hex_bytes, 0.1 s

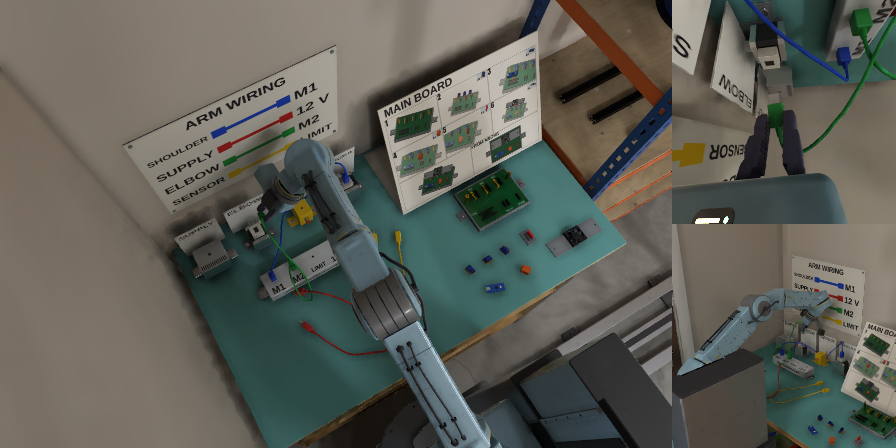R -162 1144 485, -52 83 -23, 54 11 -84, 16. Base. Camera 1306, -1 93 38, 100 1 0

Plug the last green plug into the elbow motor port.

8117C786C7C17AB86EFFF800800800
